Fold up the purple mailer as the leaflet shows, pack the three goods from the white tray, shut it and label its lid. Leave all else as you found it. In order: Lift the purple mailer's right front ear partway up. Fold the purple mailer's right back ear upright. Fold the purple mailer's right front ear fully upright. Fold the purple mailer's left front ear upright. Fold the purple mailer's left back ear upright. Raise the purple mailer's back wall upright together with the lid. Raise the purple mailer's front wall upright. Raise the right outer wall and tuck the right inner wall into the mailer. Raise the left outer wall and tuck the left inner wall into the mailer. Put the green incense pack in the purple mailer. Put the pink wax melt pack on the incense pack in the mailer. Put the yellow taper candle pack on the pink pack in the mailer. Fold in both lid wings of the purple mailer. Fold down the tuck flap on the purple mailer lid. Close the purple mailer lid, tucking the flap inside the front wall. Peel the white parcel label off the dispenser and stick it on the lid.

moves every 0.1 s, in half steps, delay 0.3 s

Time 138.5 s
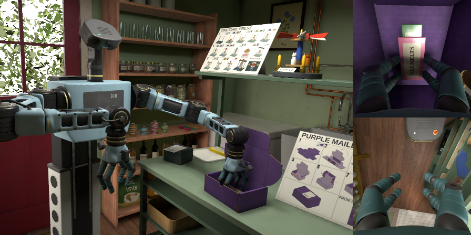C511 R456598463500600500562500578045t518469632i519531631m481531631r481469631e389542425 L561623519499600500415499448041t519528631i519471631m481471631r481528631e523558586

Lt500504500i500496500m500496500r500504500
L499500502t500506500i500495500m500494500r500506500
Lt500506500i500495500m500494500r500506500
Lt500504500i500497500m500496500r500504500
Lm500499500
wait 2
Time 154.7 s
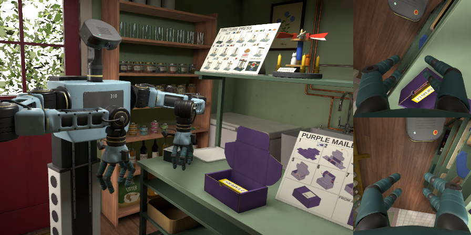C511 R456598463500600500562500578045t518469632i519531631m481531631r481469631e389542425 L508599521501600500541500591048t519532631i519468631m481468631r481532631e524549595

hold
hold
hold
hold
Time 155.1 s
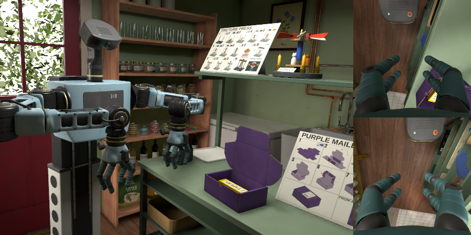C511 R456598463500600500562500578045t518469632i519531631m481531631r481469631e389542425 L504598522501600500562500578048t519532631i519468631m481468631r481532631e524549595

B501498504
B504494511
B507488520
B510483529
B512479537
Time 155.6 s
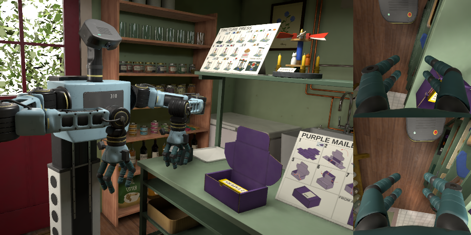C511 R456598463500600500562500579045t518469632i519531631m481531631r481469631e389542425 L504598522500600500562500579048t519532631i519468631m481468631r481532631e524549595

B515475545
B518471552
B520467559
B522464564
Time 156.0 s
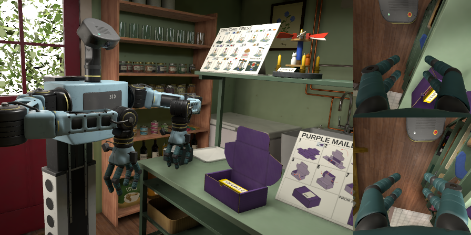C511 R463598459500600500554500584045t518469632i519531631m481531631r481469631e399542417 L505598522500600500554500584048t519532631i519468631m481468631r481532631e519549597

L498500499 B524461570
B527459575
B528457579
B529456581
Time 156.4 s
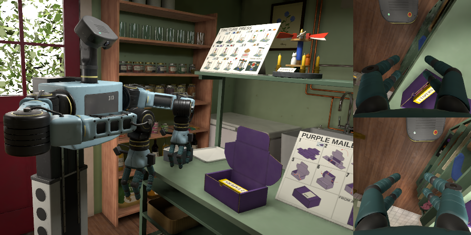C511 R477598454500600500539500592045t518469632i519531631m481531631r481469631e420542402 L507598524500600500539500592048t519532631i519468631m481468631r481532631e508549599

B530454583
B531453585
B531453586
B531454585
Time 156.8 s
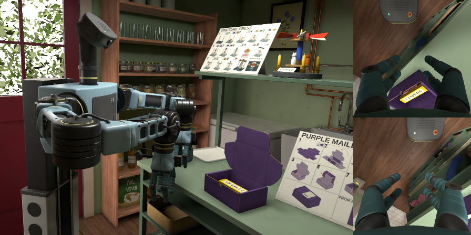C511 R494598451500600500519500598045t518469632i519531631m481531631r481469631e452542387 L509598525500600500519500598048t519532631i519468631m481468631r481532631e494549600

B530454584
B529455582
B528457579
B526459574
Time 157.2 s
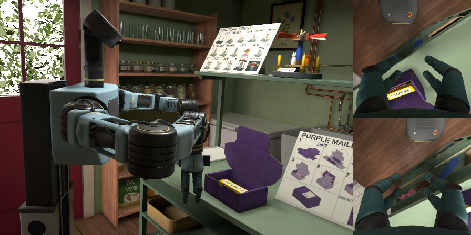C511 R517598453500600500491500600045t518469632i519531631m481531631r481469631e490542380 L512598528500600500491500600048t519532631i519468631m481468631r481532631e478549597

B524462570
B522465564
B520468558
B518471552
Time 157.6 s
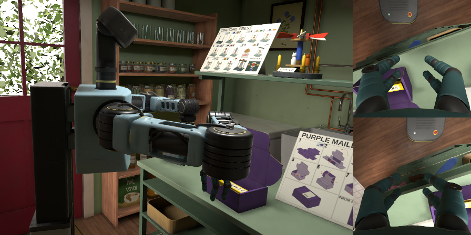C511 R535598459500600500469500595045t518469632i519531631m481531631r481469631e526542383 L513598532500600500469500595048t519532631i519468631m481468631r481532631e464549590

B515475545
B512479537
B510484528
B507488520
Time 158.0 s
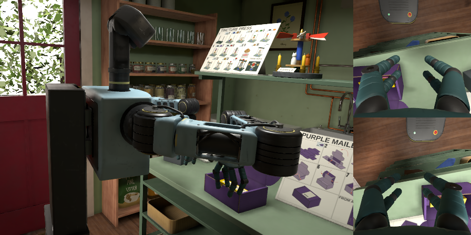C511 R547598467500600500453500589045t518469632i519531631m481531631r481469631e552542390 L513598534500600500453500588048t519532631i519468631m481468631r481532631e455549584

B504493512
hold
hold
hold
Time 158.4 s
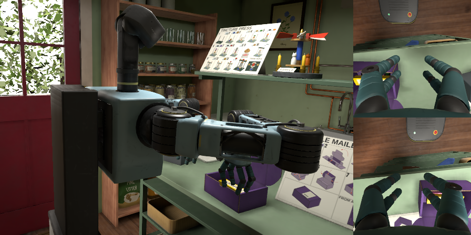C511 R552598470500600500447500585045t518469632i519531631m481531631r481469631e565542395 L513598535500600501447500585048t519532631i519468631m481468631r481532631e451549579

hold
hold
R529484507511474496500t500504500i500496500m500496500r500503501 L518492516496520483500t500497500i500504500m500504500r500496500
R558468516524450494500t500511500i500488500m500488500r500511501 L534482535495540466500t500488500i500512500m500512500r500488500
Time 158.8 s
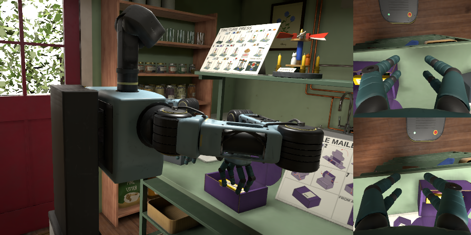C511 R552598471500600500447500585045t518469632i519531631m481531631r481469631e566542396 L513598536500600500446500584048t519532631i519468631m481468631r481532631e451549579

R580456524532430491500r500511501 L546476551491556452500i500512500m500512500r500488500
R585452527536426489500t500509497i500488497m500488497r500512497 L551474555492562448500t500497500i500505499m500505499r500495499
R588452526536424489500t500503500i500496500m500496500r500505500 L553476554491564447500t500488497i500519494m500519494r500481494
R590452525536424489500t500509497i500488496m500488496r500513496 L555476556492562445500t500496499i500507498m500507498r500494498
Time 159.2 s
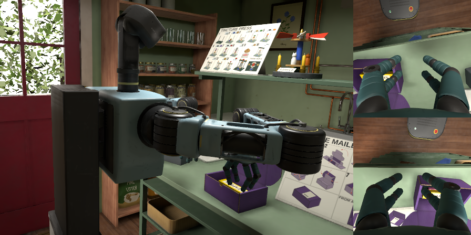C511 R557596472501600505437497578039t518473632i519528631m481528631r481472631e566542393 L516597538508600498455505589042t519529631i519471631m481471631r481529631e447549580

R591454523536424489500t500498501i500501501m500501501r500499501 L555476556492562445500t500486496i500519493m500520493r500481493
R590454525536424489500t500499501r500498501 L555476556492562445500t500499501i500501501m500501501r500499501
R591452526537424487500e505502512 L555476556492562445500t500503502i500493503m500493503r500506503
R590454528537422487500e512500532 L556476557491562447500
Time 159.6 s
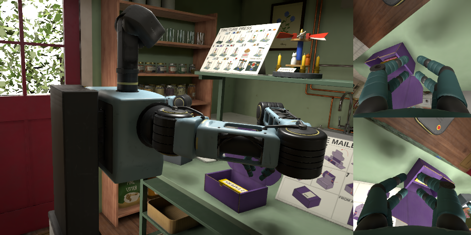C511 R573587478498596528408488536015t518484630i519515630m481515630r481485630e564542387 L527593547536591482498520598014t519517629i519487628m481487629r481514628e435549581

R590458531537422487500r500499500 L556476557491562447500
R582468534536426489500 L558478556491562447500r500504501
R554496536526446491500 L560480553490562444500t500501500
R524520537515468495500 L563484544491558447500
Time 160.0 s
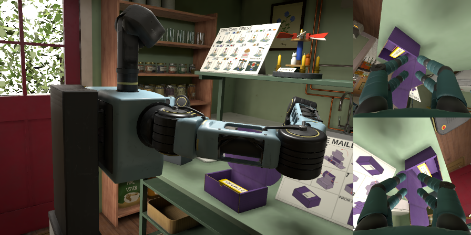C511 R589579483487588545401490489022t518481631i519519631m481519631r481481631e564542388 L537589557551576461540519590018t519518631i519483630m481483631r481516630e431551580

R502524525 L555498519494544458500
R495514512503496497500 L545510494497528473500
L527512484
hold
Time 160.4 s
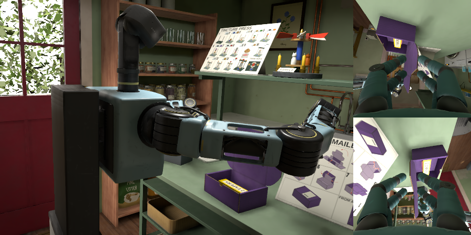C511 R598579489475582551409498459022t518481631i519519631m481519631r481481631e567544398 L548585565554557437573507568022t519519631i519481631m481481631r481519631e442557579

hold
hold
hold
hold
